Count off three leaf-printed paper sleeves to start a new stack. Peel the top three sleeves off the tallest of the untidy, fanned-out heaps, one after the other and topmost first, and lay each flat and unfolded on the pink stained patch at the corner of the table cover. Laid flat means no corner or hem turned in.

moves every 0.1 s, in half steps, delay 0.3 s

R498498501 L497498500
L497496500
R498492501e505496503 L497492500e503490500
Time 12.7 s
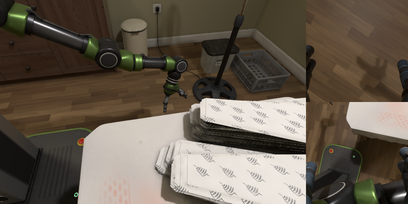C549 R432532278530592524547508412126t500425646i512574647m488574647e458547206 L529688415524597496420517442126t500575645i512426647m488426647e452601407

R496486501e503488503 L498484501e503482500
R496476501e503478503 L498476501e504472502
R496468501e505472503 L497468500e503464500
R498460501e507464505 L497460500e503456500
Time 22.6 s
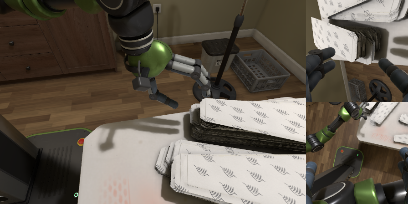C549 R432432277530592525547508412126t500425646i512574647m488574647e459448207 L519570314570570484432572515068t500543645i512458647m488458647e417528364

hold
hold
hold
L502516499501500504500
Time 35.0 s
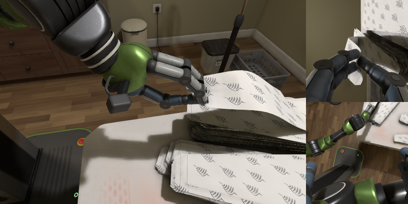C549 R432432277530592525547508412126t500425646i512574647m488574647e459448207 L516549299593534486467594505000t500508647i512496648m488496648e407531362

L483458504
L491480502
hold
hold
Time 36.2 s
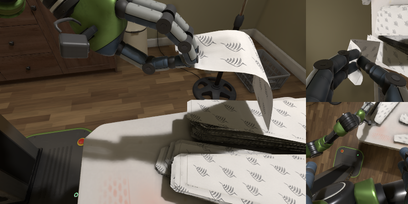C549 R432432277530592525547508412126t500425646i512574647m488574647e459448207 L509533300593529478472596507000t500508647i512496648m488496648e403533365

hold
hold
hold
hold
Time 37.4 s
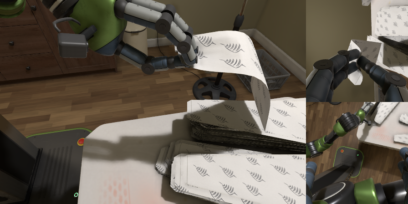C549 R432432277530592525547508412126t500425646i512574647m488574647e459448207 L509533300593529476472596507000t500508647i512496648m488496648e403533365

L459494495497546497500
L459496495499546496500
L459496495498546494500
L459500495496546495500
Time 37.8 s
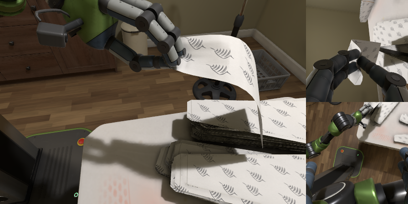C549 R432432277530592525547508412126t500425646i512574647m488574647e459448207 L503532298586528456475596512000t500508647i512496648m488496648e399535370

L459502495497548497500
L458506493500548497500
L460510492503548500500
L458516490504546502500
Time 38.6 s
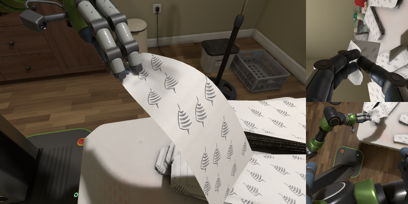C549 R432432277530592525547508412126t500425646i512574647m488574647e459448207 L489535294550526417487596523000t500508647i512496648m488496648e395537377

L467544494507544502500
L469570500513536503500
L472594510515528503500
L478606523518518503500
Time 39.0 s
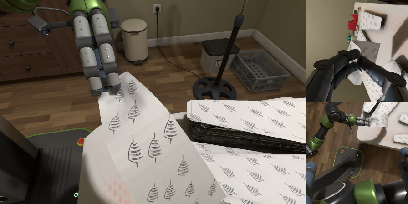C549 R432432277530592525547508412126t500425646i512574647m488574647e459448207 L482540292526530408492595529000t500508647i512496648m488496648e397537377

L482604535518510503500
L486596543517502502500
L488590546514500501500
L490582544513500500500
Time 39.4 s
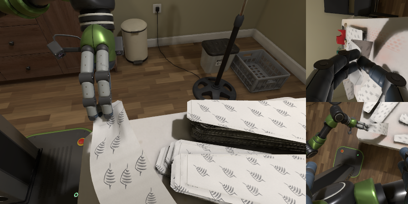C549 R432432277530592525547508412126t500425646i512574647m488574647e459448207 L478556294510538408496592538000t500508647i512496648m488496648e398537377

L490576542511500501500
L492568538510500500500
L492562535508498501500
L493554526507498499500
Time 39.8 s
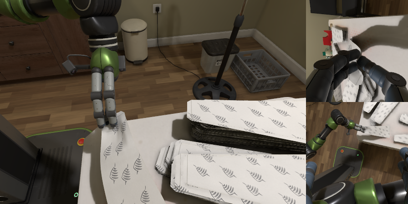C549 R432432277530592525547508412126t500425646i512574647m488574647e459448207 L476572302509546412496589546000t500508647i512496648m488496648e394538380

L492544519506500501500
L496526511
L498512507503500500500
hold
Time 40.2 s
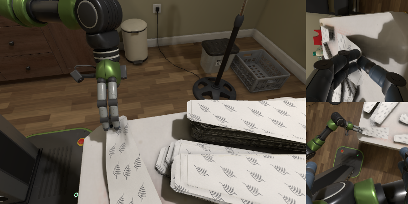C549 R432432277530592525547508412126t500425646i512574647m488574647e459448207 L475582307509550414495587550000t500508647i512496648m488496648e392538381

hold
hold
L497496500503500500500m500504498
L499494498506500501500t500500499i500499499m500498499
L499492498508500501500t500510499i500488499m500488499
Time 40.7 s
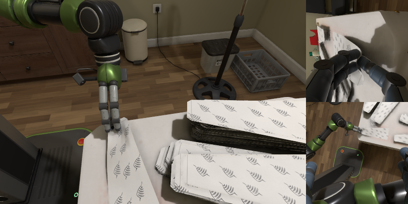C549 R432432277530592525547508412126t500425646i512574647m488574647e459448207 L475585308509552415495586551000t500508647i512496648m488496648e392538381

L497494500510500500500t500516499i500485498m500481499
L496494508508500501500t500516499i500483499m500482500
L494494521508500501500t500509500i500487500
L493494532508500501500t500504500i500492500
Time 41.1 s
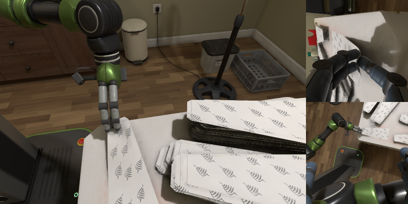C549 R432432277530592525547508412126t500425646i512574647m488574647e459448207 L475584308509554416494584554000t500510646i512494648m488494647e392538381

L491496536t500501500
L493496526506500501500
L494498515503500500500
hold
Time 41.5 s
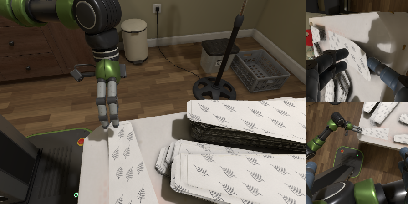C549 R432432277530592525547508412126t500425646i512574647m488574647e459448207 L474584310509558419494581558030t500525646i512477647m488477647e392538381

hold
hold
hold
L513490510497492500500
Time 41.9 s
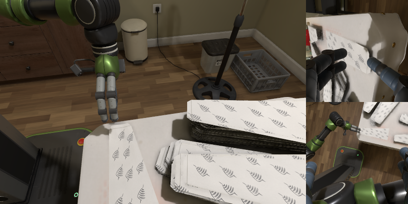C549 R432432277530592525547508412126t500425646i512574647m488574647e459448207 L474583314508560421494580560032t500525646i512476647m488476647e391538382

L531482519497484500500
L555470532496474498500
L571462540496466498500
L585456544493460498500
L593454541493458498500
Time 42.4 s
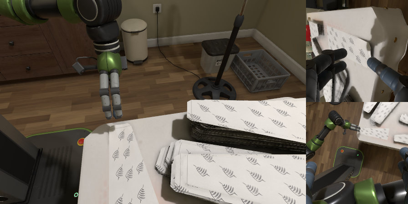C549 R432432277530592525547508412126t500425646i512574647m488574647e459448207 L477582315513559421491581559032t500525646i512476647m488476647e391538382

L605458533497470500500
L613460524
L616466516504494502500
L610472508
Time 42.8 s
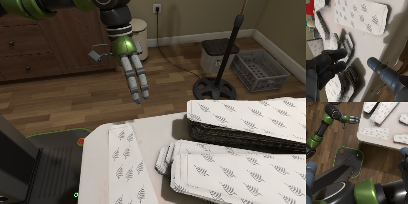C549 R432432277530592525547508412126t500425646i512574647m488574647e459448207 L492575322531556423479583552032t500525646i512476647m488476647e395538382

L592480499
L572486493503500500500
L553494485
L542498481
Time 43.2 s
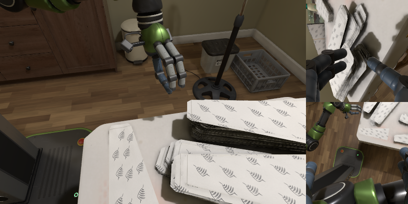C549 R432432277530592525547508412126t500425646i512574647m488574647e459448207 L512569325534558426476582552032t500525646i512476647m488476647e412533378

L524500485
L512498493
hold
hold
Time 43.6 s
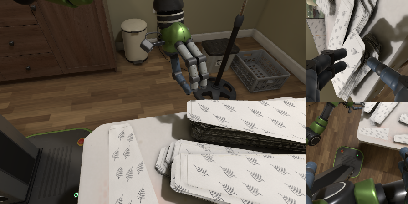C549 R432432277530592525547508412126t500425646i512574647m488574647e458448207 L522569322533559426476581553032t500525646i512476647m488476647e423528376

hold
L498500494
L500500487500498500500
L502500483
L500498484
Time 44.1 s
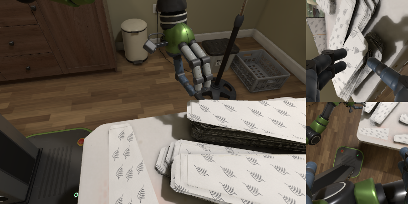C549 R432432278530592525547508412126t500425646i512574647m488574647e459448207 L523569321534559426476581553032t500525646i512476647m488476647e425526375

L498498488500498500500
L498496491
hold
hold
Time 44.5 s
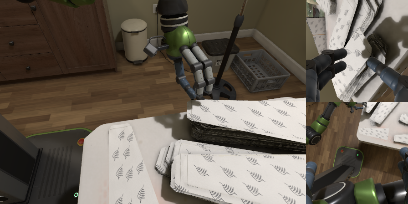C549 R432432277530592525547508412126t500425646i512574647m488574647e459448207 L523569319534559427475581553032t500525646i512476647m488476647e425526374

hold
L497500500
hold
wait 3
L498496501
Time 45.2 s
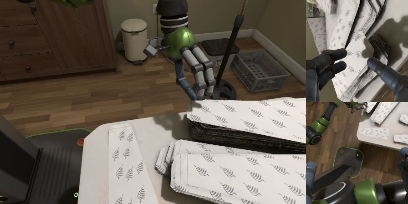C549 R432432277530592525547508412126t500425646i512574647m488574647e459448207 L523569317535559427475581553032t500525646i512476647m488476647e425526373

L498494501
L498492501
L497492500
hold
L497494497
L498494491499498498500
